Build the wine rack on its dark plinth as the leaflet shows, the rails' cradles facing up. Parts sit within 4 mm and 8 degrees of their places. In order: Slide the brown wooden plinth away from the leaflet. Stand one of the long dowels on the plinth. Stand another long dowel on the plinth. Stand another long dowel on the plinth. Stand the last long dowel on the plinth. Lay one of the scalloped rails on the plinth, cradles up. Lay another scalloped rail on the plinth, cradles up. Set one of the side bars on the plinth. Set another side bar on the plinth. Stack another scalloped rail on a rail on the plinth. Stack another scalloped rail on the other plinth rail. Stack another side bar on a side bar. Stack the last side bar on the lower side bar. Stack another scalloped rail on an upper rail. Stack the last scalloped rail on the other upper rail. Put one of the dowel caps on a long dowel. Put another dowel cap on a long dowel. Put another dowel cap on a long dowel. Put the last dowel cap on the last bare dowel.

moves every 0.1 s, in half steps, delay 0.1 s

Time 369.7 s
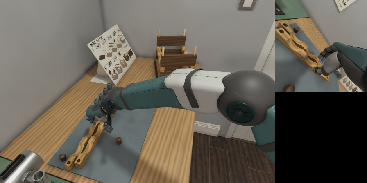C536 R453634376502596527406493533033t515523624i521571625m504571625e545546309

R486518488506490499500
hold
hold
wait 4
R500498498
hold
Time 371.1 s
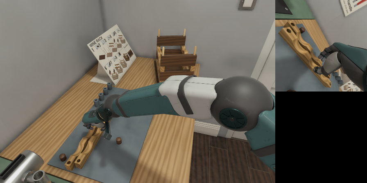C536 R450638375501595531404493527033t515523624i521571625m504571625e542549308

R500534500
R500530500
R502524500
R500518500
R500510500
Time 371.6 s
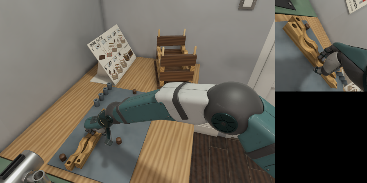C536 R450646375502595530404493527033t515523624i521571625m504571625e540553310

R502506498
R509506497
R515504496498502498500m500502501
R517504494
R517502494i500497499
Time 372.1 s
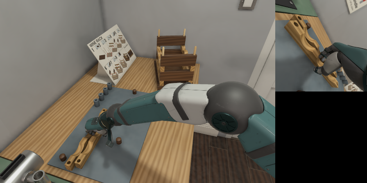C536 R452647374502595530404493528034t515523624i521573626m504571625e541551309

R519500495i500496499
R517500494
R511500496i500496500m500499500
hold
R498492502
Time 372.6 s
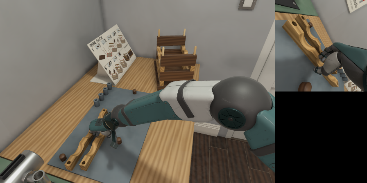C536 R455647373502595530404493528034t515523624i521571625m504571625e542549309

R493486503
R491488503
R490494502i500501500
R491498503i500502500
hold
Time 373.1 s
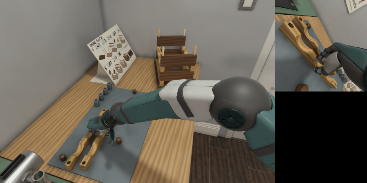C536 R454645373502595530404493528032t515523624i521569625m504570625e542549309

hold
hold
R502510502504498503500
R503520505506498503500
R501526504504498503500
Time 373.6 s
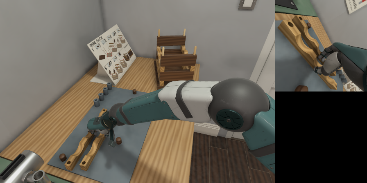C536 R453646374501595532404492527033t515523624i521571625m504570625e542550309

R500528502
R500518500
Rm500503501
hold
Rt500505500i500495500m500496500
Rm500495500
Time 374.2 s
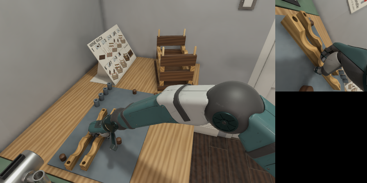C536 R453650374500594533404491526032t515523624i521570625m504570625e541552310

R500504500i500495500m500495500
Rt500505500i500495500m500495500
Rt500505500i500495500m500495500
Rt500506500i500499500m500500499
Rt500507500i500501500m500502500
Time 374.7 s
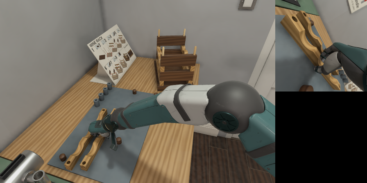C536 R454650374501595533404491526023t515525625i521563626m504563626e541552310

Rt500507498i500496499m500497499
Rt501516495i499490497m500493498
Rt502523492i499484495m500490497
Rt503525492i499485495
Rt503525492
Rm501492497
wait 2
R500476500
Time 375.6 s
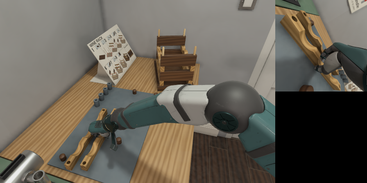C536 R454650374501594533404491526019t515528624i521561625m504562625e541552310

R500450500
R505430497t502522493i500487495m500493497
R512426490t502520494i500488496
R532430475t502522493i499487495
R555436460t503524492i499486495m500492497
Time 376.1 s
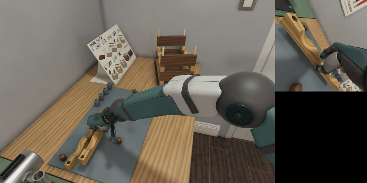C536 R455638373500594533404491526019t515528625i522561625m504562625e545545307

R570438450
R575440447
R575442445
R575442445
R575442445
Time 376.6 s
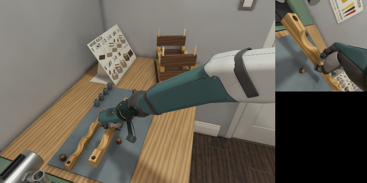C536 R474620359500594533404490526019t515528625i522561625m504562625e565521292

R575440445
R572438442500498498500
R564434439498496498500
R544428434498494498500
R523424431498490498500
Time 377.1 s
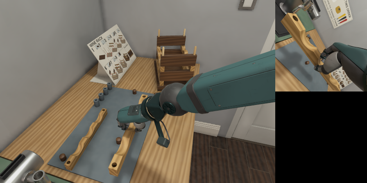C536 R491605345499594534404490525019t515528625i522561625m504562625e582512279

R494422430498486498500
R468422432498484498500
R447428437498482498500
R434430439500482498500
R430432439500482500500
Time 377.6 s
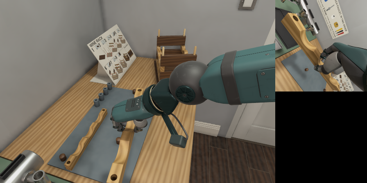C536 R487583326496594533401492510019t516528625i522561625m504561625e593509270

R432434441500482500500
R443444449500486500500
R455460461498490500500
R475478476
R492492489500498500500
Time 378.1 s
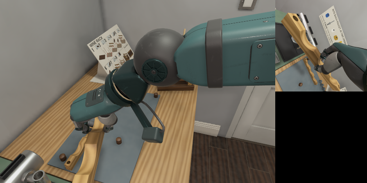C536 R472569313492595532400493498019t516528625i522561625m504562625e587510271

Rt501524492m501491496
hold
hold
B503500500
B508500500
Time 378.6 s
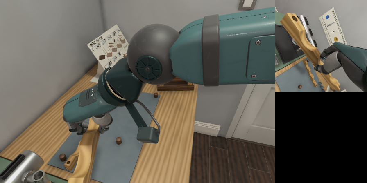C536 R471568312492595532400493497019t515528625i522561625m504562625e587510271

B514500500
B520500500
B526500499
B531500499
B536500499
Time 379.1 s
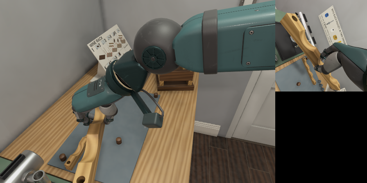C536 R474568321492595532400493497019t515528625i522561625m504562625e590510279

B542500499
B547500499
B551500499
B555500498
B558500498
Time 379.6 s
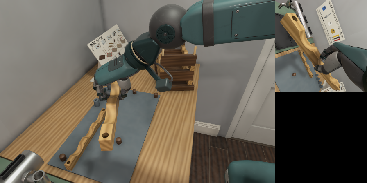C536 R481568344492595532400493497019t515528625i522561625m504562625e597510302

B562500498
B566500499
B568500499
B570500498
B571500498
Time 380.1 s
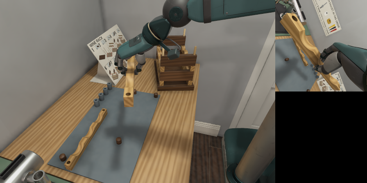C536 R491568377492595532400493498019t515528625i522561625m504562625e607510335

B573500498
B574500498
B574500498
B573500498
B573500498
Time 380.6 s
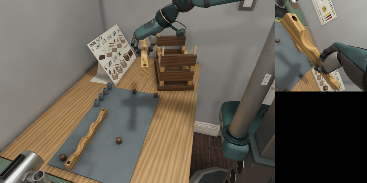C536 R504568420493595532400493499019t515528625i522561625m504562625e621510380

B572500498
B570500498
B568500498
Rt503524492i499485494 B566500499
B562500499
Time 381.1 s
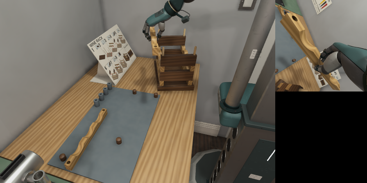C536 R515568454493595532400493499019t515528625i522561625m504562625e630510410

B559500499
B555500499
B551500499
B547500498
B542500499
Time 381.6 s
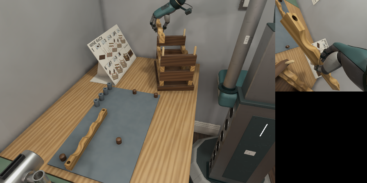C536 R526568487493595532400493500019t516528625i522561625m504561625e641510444

B537500499
B532500499
B527500499
B521500500
B515500500
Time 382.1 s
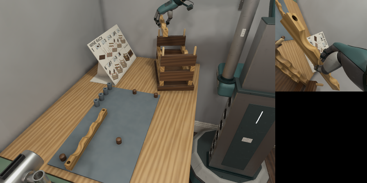C536 R531568503493595532400493500019t516528625i522561625m504561625e646510458

B509500500
hold
hold
hold
hold
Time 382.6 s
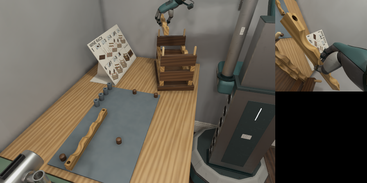C536 R533568507493595532400493500019t516528625i522561625m504561625e647510462

R500502500
R497516495
R491530493500498500500
R489534494
R491532495
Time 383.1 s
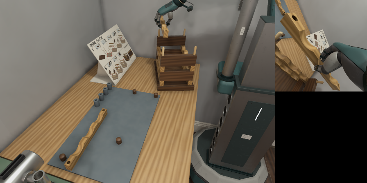C536 R531573506493595532400493499019t516528625i522561625m504561625e645510463

R495520495
hold
hold
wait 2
R502498500
R502498502
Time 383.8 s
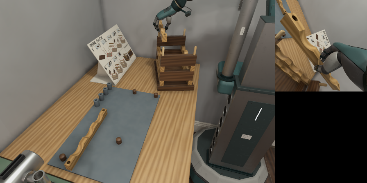C536 R530576506493595531400493499019t516528625i522561625m504561625e644511463

hold
hold
hold
R500508500
R500518500
R498524498
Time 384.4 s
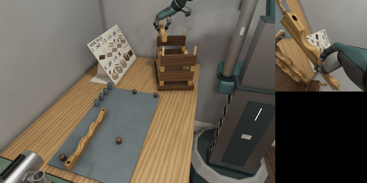C536 R530577506493595532400493499019t516528625i522561625m504561625e644511463

R500522498
R500512500
hold
hold
hold
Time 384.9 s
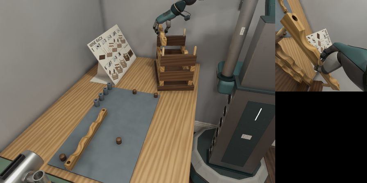C536 R530581506493595531400493499019t516528625i522561625m504561625e643511464

R500506498t502523492m500490495
R500512498500502500500
R500514500
R500514500
R502514500500500500500
R502512500
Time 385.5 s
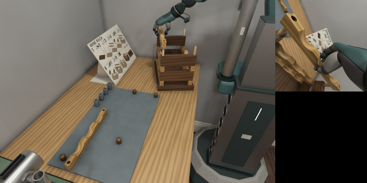C536 R530585506493595531400492499019t516527625i522560625m504561624e642511464

R500506500
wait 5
R502500500
hold
hold
hold
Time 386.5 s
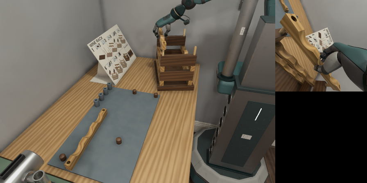C536 R530587506493595531400492500019t516527625i522560625m504561624e642511464

R500508500
R500516500
R500520500
R500520500500498498500
R500520498
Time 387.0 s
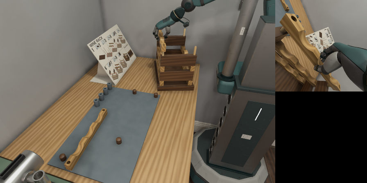C536 R530591506493595531400493499019t516527625i522560625m504561624e640512465

R500520498
R500520500
R500518500500498498500
R502512500
hold
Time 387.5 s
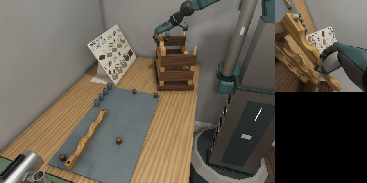C536 R530596506494595532400495498018t516527624i522560625m504561624e638512465

hold
hold
Rt501518495i498489496m500493497
Rt500506499i499496499m500498499
Rt500499500i500501500m500501500
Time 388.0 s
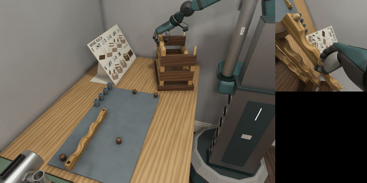C536 R530596506494595532400495498019t516527625i521561625m504561624e638512465

Rt500497500i501503500m500503500
Rt500496500i501505500m500505500
Rt500493499i500511500m500510500
Rt500496499i500509500
R500500500t500499500i499505500
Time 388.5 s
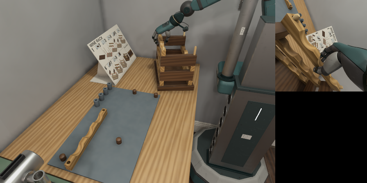C536 R530596506494595532400495498036t516520624i522571625m504571625e638512465

R500496500
R500478500
R500458500
R500436500m500500501
R500422500
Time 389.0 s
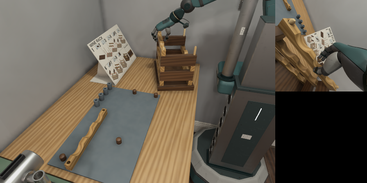C536 R530587506494595532400494498037t516521625i521572625m504572625e641511464

R502426500
R502442500
R500468500
hold
hold
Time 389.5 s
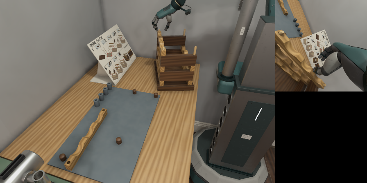C536 R530575506494595531400495498037t516521625i521572625m504572626e644511463

hold
B499500499
B495500499
B490500500
B484500501
B479500500
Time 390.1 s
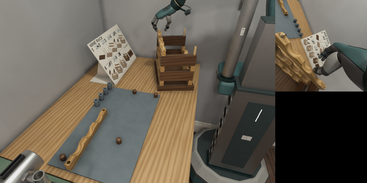C536 R529575503494595531400495498037t516521625i521572625m504572626e643511461

B473500500
B468500500
B463500501
B459500501
B455500500
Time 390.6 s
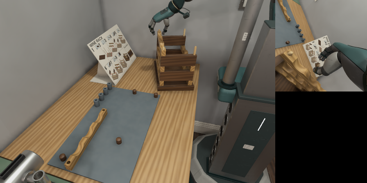C536 R523575485494595531400495498037t516521625i521572625m504572626e637511442

B450500500
B446500500
B442500500
B439500500
B436500501
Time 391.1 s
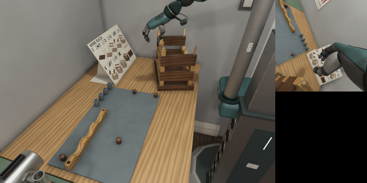C536 R515575460494595531400495498037t516521625i521572625m504572626e630511420

B434500501
B431500500
B429500500
B428500500
B427500500
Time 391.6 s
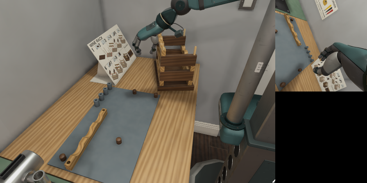C536 R503575424494595531400495498037t516521625i521572625m504572626e618511385

B426500500
B425500501
B426500501
B426500501
B427500500
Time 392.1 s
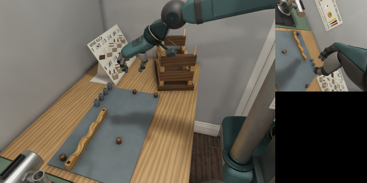C536 R491575386494595531400495498037t516521625i521572625m504572626e606511347

B429500500
B431500500
B432500500
B434500500
B438500501
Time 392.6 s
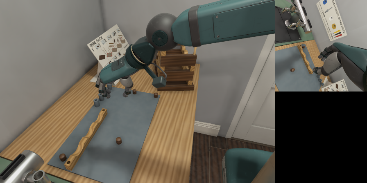C536 R479575349494595532400495498037t516521625i521572625m504572626e594511310

B441500501
B445500500
B448500500
B452500500
B457500500
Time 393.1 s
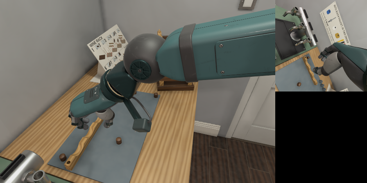C536 R469575317494595532400495498037t516521625i521572625m504572626e583511275

B462500500
B467500500
B471500500
B476500500
B482500500
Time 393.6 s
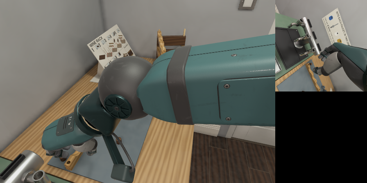C536 R464575302494595532400495498037t516521625i521572625m504572626e578511261

B488500500
B493500500
hold
hold
hold
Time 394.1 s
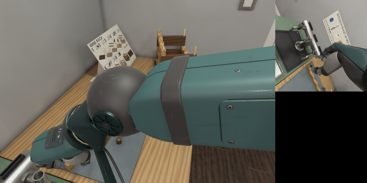C536 R462575298494595531400495498037t516521625i521572625m504572626e576511255

R488496526500504500500t500503499m500499499
R475490555500508500500t500507499i500497500m500497499
R466490578500510500500t500503500i500499500m500499500
R460488589502512500500t500506499i500496499m500498499
R461494595502512500500t499497500i500501500m500501500
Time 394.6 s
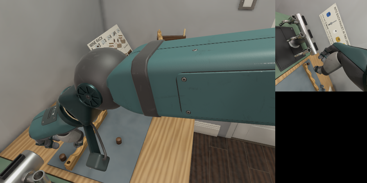C536 R455573312497595532400495505030t516526624i521570625m504570625e566514262

R463504598502512500500i500501500
R465518596502510500500m500501501
R468534592502510500500
R475554585502508502500
R482568576502508502500
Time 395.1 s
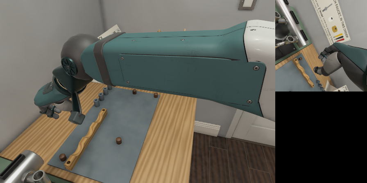C536 R446580337501595533401496515034t515523624i521571625m504571625e551524274

R488576567502506502500
R491584561502506500500
R492588555502506500500
R492588553502506500500
R492588553502506500500
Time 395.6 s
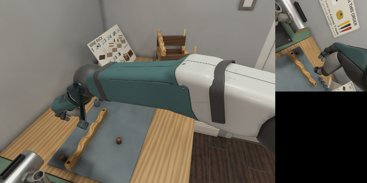C536 R443600352502594533402495520034t515523624i521571625m504571625e543533282

R492588553
R492588555502504500500
R492586555502506502500
R492586553502506502500
R494584552502504500500
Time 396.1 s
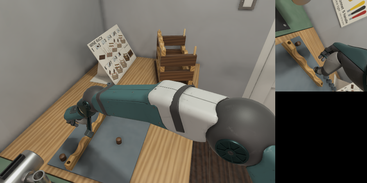C536 R440624367504594534403495525034t515523624i521571625m504571625e535548293

R494570542502504500500
R495552532
R499528518
hold
hold
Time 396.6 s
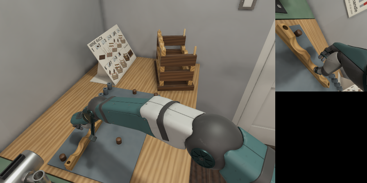C536 R439638375505594534404495527034t515523624i521571625m504571625e531563300

hold
hold
hold
R498498498
hold
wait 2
